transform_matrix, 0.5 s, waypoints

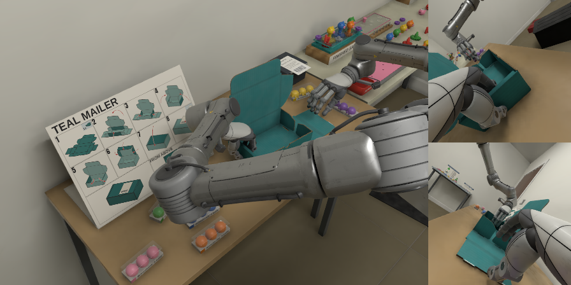R 585 -222 46, -2 59 -81, -5 81 59, 61, tips 12 12 134, 25 89 135, 7 90 136, -11 90 131. L 575 121 27, 3 -10 -100, 11 99 -9, 3, tips 18 -45 131, 24 -65 135, 6 -63 134, -11 -61 130. Base. Camera -121 698 916, 61 -41 -68, -56 -83 0
right matrix: -0.999 -0.045 -0.025 0.585 -0.051 0.808 0.587 -0.222 -0.007 0.588 -0.809 0.046; gripper: 0.061; thumb: 0.012 0.012 0.134; index: 0.025 0.089 0.135; middle: 0.007 0.090 0.136; ring: -0.011 0.090 0.131
left matrix: -0.993 0.114 0.026 0.575 0.111 0.989 -0.095 0.121 -0.036 -0.091 -0.995 0.027; gripper: 0.003; thumb: 0.018 -0.045 0.131; index: 0.024 -0.065 0.135; middle: 0.006 -0.063 0.134; ring: -0.011 -0.061 0.130
base: 0.000 0.000 0.000

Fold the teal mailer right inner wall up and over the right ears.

right matrix: -0.999 -0.038 -0.022 0.585 -0.044 0.808 0.588 -0.215 -0.005 0.588 -0.809 0.035; gripper: 0.062; thumb: 0.013 0.011 0.134; index: 0.024 0.090 0.135; middle: 0.007 0.091 0.136; ring: -0.011 0.091 0.131
left matrix: -0.993 0.112 0.024 0.575 0.110 0.990 -0.093 0.122 -0.034 -0.090 -0.995 0.021; gripper: 0.000; thumb: 0.010 -0.069 0.120; index: 0.022 -0.044 0.126; middle: 0.006 -0.056 0.130; ring: -0.011 -0.058 0.128
